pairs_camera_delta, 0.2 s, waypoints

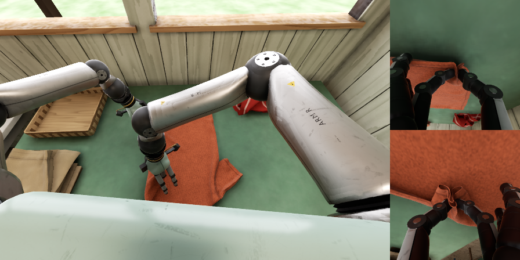R -146 172 608, -10 62 78, 68 62 -40, 0, tips 0 -12 146, 23 78 145, 0 5 148, -23 77 145. L -222 -44 752, 35 48 80, -8 -84 54, 1, tips 0 12 146, 23 -75 146, 0 -6 147, -23 -85 143. Base. Head 5 57. Camera 651, 0 -54 -84

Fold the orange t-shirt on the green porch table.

R: position x=+12 y=-2 z=-3 rotation rx=-0.1 ry=+0.6 rz=+0.8 thumb thumb_x=+0 thumb_y=+30 thumb_z=-18 index index_x=+0 index_y=+0 index_z=+0 middle middle_x=+0 middle_y=-42 middle_z=-32 ring ring_x=+0 ring_y=+1 ring_z=+0 | L: position x=+9 y=-6 z=-7 rotation rx=-0.1 ry=-3.7 rz=+2.4 grip=-1 thumb thumb_x=+0 thumb_y=-15 thumb_z=-7 index index_x=+0 index_y=-2 index_z=-1 middle middle_x=+0 middle_y=+23 middle_z=-11 ring ring_x=+0 ring_y=-3 ring_z=-2 | base forward=+0 left=+0 turn_left=+0.0 | head pan=-0.1 tilt=-0.1
